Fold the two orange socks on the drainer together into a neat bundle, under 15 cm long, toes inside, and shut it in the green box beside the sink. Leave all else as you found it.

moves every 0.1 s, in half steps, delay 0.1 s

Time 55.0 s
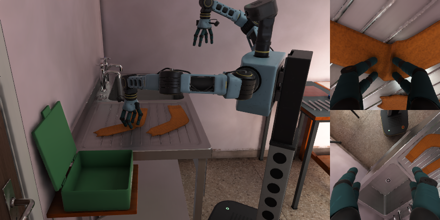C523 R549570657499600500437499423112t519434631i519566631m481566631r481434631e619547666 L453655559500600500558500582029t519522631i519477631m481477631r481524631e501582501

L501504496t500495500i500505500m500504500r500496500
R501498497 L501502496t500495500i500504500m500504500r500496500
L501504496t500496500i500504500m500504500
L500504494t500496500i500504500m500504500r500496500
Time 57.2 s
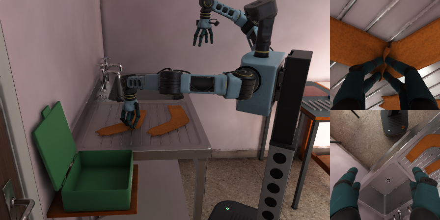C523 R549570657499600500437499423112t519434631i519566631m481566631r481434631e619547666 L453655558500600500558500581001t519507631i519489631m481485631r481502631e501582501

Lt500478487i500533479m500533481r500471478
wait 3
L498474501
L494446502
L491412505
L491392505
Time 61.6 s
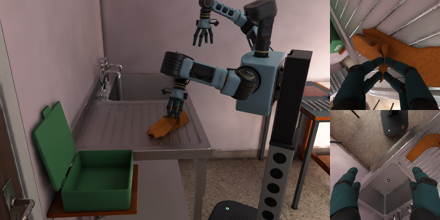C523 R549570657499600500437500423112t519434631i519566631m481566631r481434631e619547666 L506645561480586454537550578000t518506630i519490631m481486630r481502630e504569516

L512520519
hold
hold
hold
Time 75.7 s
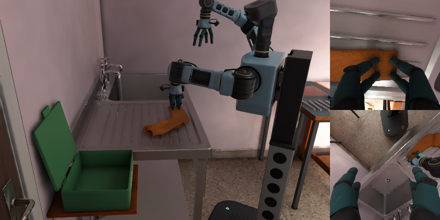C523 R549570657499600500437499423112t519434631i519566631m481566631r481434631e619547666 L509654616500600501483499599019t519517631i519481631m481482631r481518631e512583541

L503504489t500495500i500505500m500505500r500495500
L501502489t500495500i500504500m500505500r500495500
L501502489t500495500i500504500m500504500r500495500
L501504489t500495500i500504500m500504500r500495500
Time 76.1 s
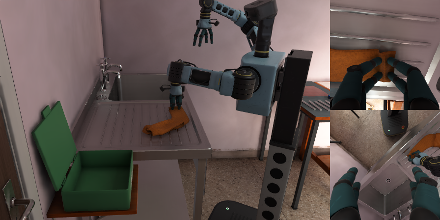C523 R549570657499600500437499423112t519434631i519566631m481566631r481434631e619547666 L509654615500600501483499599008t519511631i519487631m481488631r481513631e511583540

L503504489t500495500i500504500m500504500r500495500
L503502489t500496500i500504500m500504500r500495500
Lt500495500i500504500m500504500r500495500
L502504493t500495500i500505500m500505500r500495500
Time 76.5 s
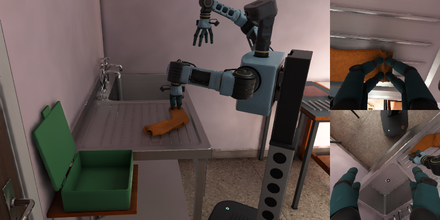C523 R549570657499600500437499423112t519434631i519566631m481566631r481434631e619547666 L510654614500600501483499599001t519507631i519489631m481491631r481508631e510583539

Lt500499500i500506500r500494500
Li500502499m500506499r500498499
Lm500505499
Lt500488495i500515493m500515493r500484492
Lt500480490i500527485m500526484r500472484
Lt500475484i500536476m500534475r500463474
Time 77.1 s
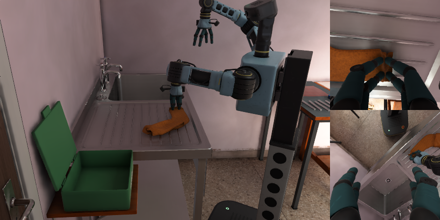C523 R549570657499600500437499423112t519434631i519566631m481566631r481434631e619547666 L510654613500600501483499599000t519506632i519490632m481493632r481508632e510583538

Lr500464475
Lm500534476
hold
hold
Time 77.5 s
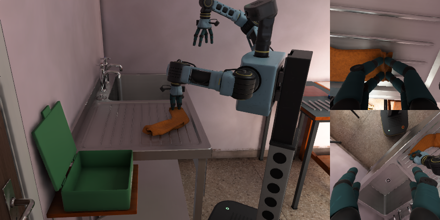C523 R549570657499600500437499423112t519434631i519566631m481566631r481434631e619547666 L510654613500600500483500599000t519505631i519490632m481493631r481507632e510583538

hold
Lt500476485
hold
hold
hold
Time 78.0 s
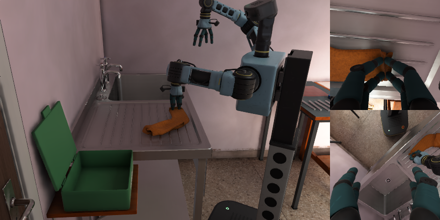C523 R549570657499600500437499423112t519434631i519566631m481566631r481434631e619547666 L510654613500600501483499599000t519505631i519490632m481494631r481508632e510583538

L496476489500506500500
L491452478498510501500
L487426464500516500500
L483416453500520500500m500532477
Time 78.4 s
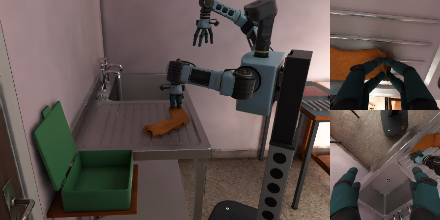C523 R549570657499600500437499423112t519434631i519566631m481566631r481434631e619547666 L509651612500600501486499599000t519505631i519490632m481495631r481508632e509581536

L479414439501526497500
L473418427501530497500
L468426416503534497500
L463432409503536497500
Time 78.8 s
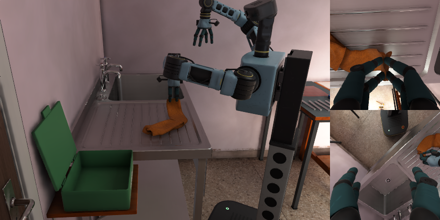C523 R549570657499600500437499423112t519434631i519566631m481566631r481434631e619547666 L505637603500600501500499600000t519505631i519490632m481495631r481508632e505574526

L462438403503538495500
L462442399503540495500
L461454395505542494500
L458470391506542494500
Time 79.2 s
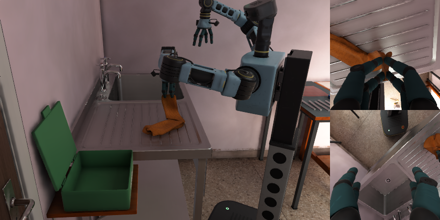C523 R549570657499600500437499423112t519434631i519566631m481566631r481434631e619547666 L499626587503600504522495597000t519505631i519490632m481495631r481508632e503571508

L456492390510542493500
L458512390512542492500e516524395
L458530391512540492500
L459540395512538492500
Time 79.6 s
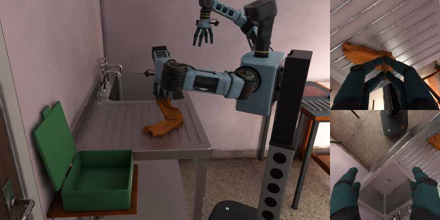C523 R549570657499600500437499423112t519434631i519566631m481566631r481434631e619547666 L491623568508599509546488588000t519505631i519490632m481495631r481508633e504573489

L461550401514534491500
L466552410514532491500
L472556423512526492500
L476556434510520493500
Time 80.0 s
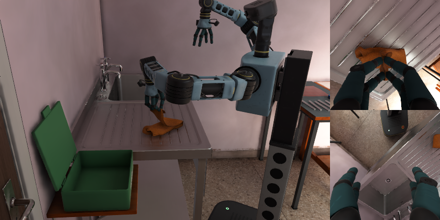C523 R549570657499600500437499423112t519434631i519566631m481566631r481434631e619547666 L484631551516598515563478575000t519505631i519490632m481495631r481508632e509580474

L480560448510514493500
L485562457510510493500
L487558464508508493500
L491548471507506496500
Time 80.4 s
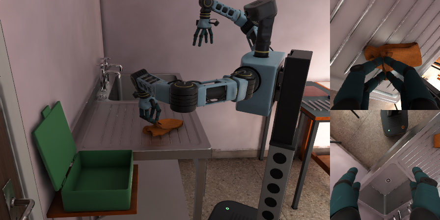C523 R549570657499600500437499423112t519434631i519566631m481566631r481434631e619547666 L480642541523595520569470566000t520505631i519490632m481495631r481508632e512584468

L495528483
L500512492502500499500
hold
hold
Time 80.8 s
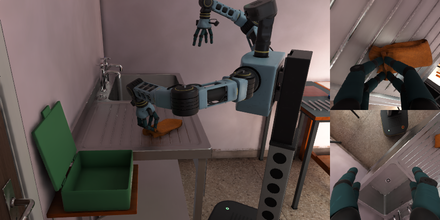C523 R549570656499600500437500423112t519434631i519566631m481566631r481434631e619547666 L479648537525594522570466563000t520505631i519490632m481495631r481508632e513586466

hold
hold
L503498501
L503498503
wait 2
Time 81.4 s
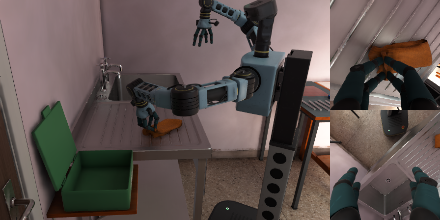C523 R549570656499600500437500423112t519434631i519566631m481566631r481434631e619547666 L479648538525594522569466564000t520505631i519490632m481495631r481508632e513586466

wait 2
Lt499477486i500535477m500531478r500465475
Lt499490493i500522487m500517488r500478486
L502498499t499515501i500493499m500488500r500508498
Lt499534500i500472499m500471501r500527499
Lt499534501i500466500m500463501r500535499
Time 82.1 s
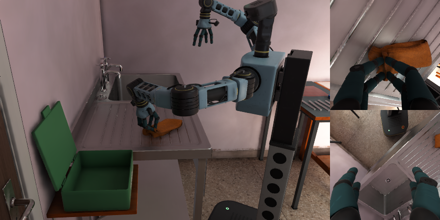C523 R549570656499600500437500423112t519434631i519566631m481566631r481434631e619547666 L479648538525594522569466564003t519510631i519490630m481491630r481509631e513586466

Lt500526499i500471500
Lt500510499i500486499m500484499r500516499
hold
Li500499500m500499500r500501500
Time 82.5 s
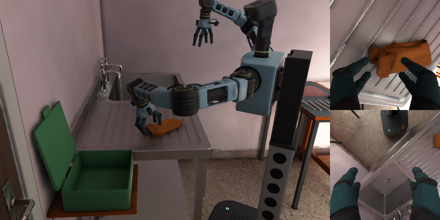C523 R549570656499600500437500423112t519434631i519566631m481566631r481434631e619547666 L479648538525594522569466564066t519541631i519459631m481459631r481541631e513586466

L502496499
L504496501
L507494502496500508500
L511494507488500514500
L516492510480500523500
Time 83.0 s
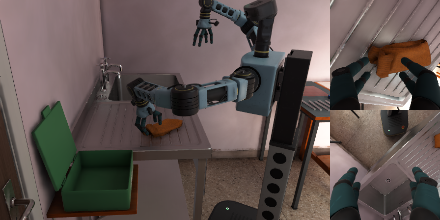C523 R549570656499600500437500423112t519434631i519566631m481566631r481434631e619547666 L479647538524594522570467564066t519541631i519458631m481459631r481541631e513586466

L519488515473500529500e492482515
L519490513472500532500e488480521
L516494512472500532500
L507506502475500529500
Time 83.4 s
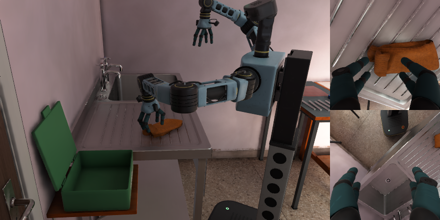C523 R549570656500600500437500423112t519434631i519566631m481566631r481434631e619547666 L481646540509599508573488567066t519541631i519459631m481459631r481541631e512584468

L496514493480502523500
L479514479486502515500
L465508467
L455504455497500503500
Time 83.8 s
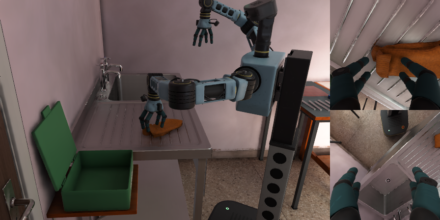C523 R549570657499600500437500423112t519434631i519566631m481566631r481434631e619547666 L480648539494600495574508567066t519541631i519459631m481459631r481541631e510583470

L449502449
L446500448
L447496449
L455476457501500497500
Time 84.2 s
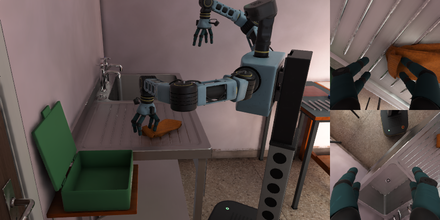C523 R549570656499600500437500423112t519434631i519566631m481566631r481434631e619547666 L471648531493600494574509567066t519541631i519459631m481459631r481541631e512583468

L472456471505500496500
L508452506506500494500
L546464540506500494500
L578482568505500494500
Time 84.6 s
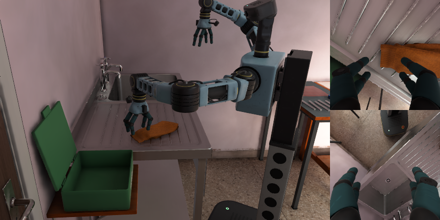C523 R549570656499600500437500423112t519434631i519566631m481566631r481434631e619547666 L466643525496600496574506567066t519541631i519459631m481459631r481541631e513583466

L589494579505500494500e486488523
L589502579e483492526
L583504571503500495500e481494533
L565504555503500497500
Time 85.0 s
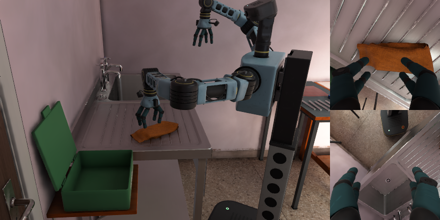C523 R549570657499600500437500423112t519434631i519566631m481566631r481434631e619547666 L480641538498600499574502567066t519541631i519459631m481459631r481541631e511581469

L547502538
L527500521
L513500509501500497500
hold
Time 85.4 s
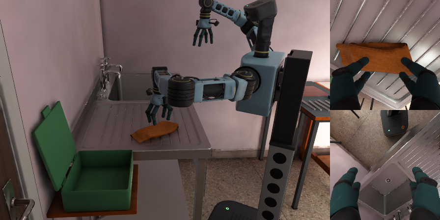C523 R549570657499600500437500423112t519434631i519566631m481566631r481434631e619547666 L489642546499600500574501567066t519541631i519459631m481459631r481541631e509581472

hold
hold
L493502492t500499500i500501500m500501500
L479508479
